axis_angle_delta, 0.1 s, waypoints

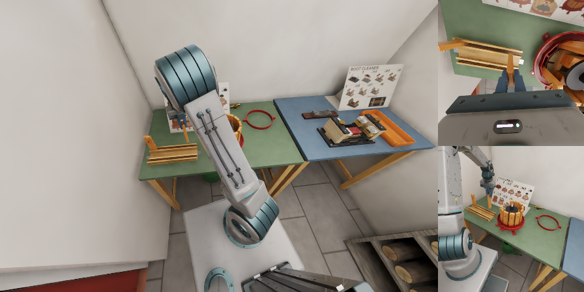R 573 130 219, 0 0 -100, 7 -100 0, 13. Base. Camera -6 126 763, 57 -19 -80, -32 -95 0

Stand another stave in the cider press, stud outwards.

position: 1.3 -8.6 0.7; rotation: 0.00 0.00 -1.00 29.4; gripper: 0.0
base: 0.0 0.0 0.0
